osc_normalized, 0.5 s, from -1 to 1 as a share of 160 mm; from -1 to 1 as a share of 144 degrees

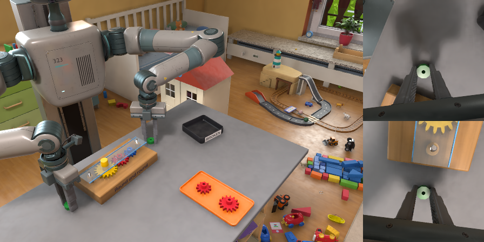R 556 -251 16, 0 0 -100, 98 22 0, 29. L 449 131 15, 0 0 -100, 69 73 0, 29. Base. Camera 1262 -381 738, -64 53 -55, 64 77 -1

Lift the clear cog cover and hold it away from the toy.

[0.001, 0.003, 0.103, 0.003, 0.001, 0.000, -0.10, -0.001, 0.000, 0.090, -0.001, -0.003, -0.006, 0.32, 0.000, 0.000, 0.000]
